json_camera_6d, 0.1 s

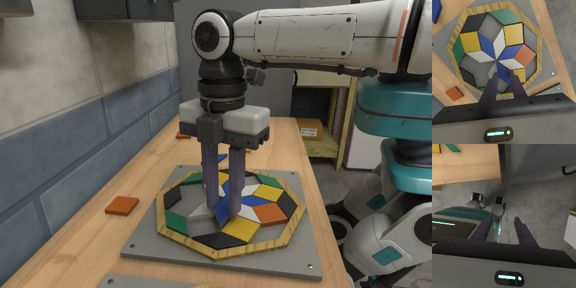R 436 -353 882, 2 92 39, 40 -37 84, 60. L 13 98 451, 2 92 39, 85 19 -50, 32. Base. Camera 310, -2 -92 -39
{"right": {"position": [0.436, -0.353, 0.882], "rotation": [-0.916, -0.137, 0.377, 0.400, -0.366, 0.840], "gripper": 0.060}, "left": {"position": [0.013, 0.098, 0.451], "rotation": [0.534, -0.341, 0.774, 0.845, 0.191, -0.499], "gripper": 0.032}, "base": [0.000, 0.000, 0.000]}

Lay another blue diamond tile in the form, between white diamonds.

{"right": {"position": [0.436, -0.353, 0.882], "rotation": [-0.916, -0.137, 0.378, 0.401, -0.365, 0.840], "gripper": 0.060}, "left": {"position": [0.014, 0.102, 0.453], "rotation": [0.533, -0.341, 0.774, 0.846, 0.191, -0.499], "gripper": 0.030}, "base": [0.000, 0.000, 0.000]}
